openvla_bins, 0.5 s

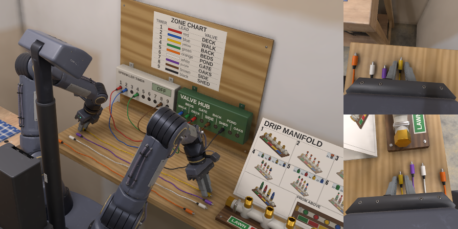R 127 278 1513, 28 92 27, -58 39 -72, 21. L -387 55 1814, -41 63 66, 58 -38 72, 21. Base. Camera 1026, 7 -85 -52

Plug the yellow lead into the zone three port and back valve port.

128 129 128 128 128 128 0 128 129 128 128 129 129 0 128 128 128
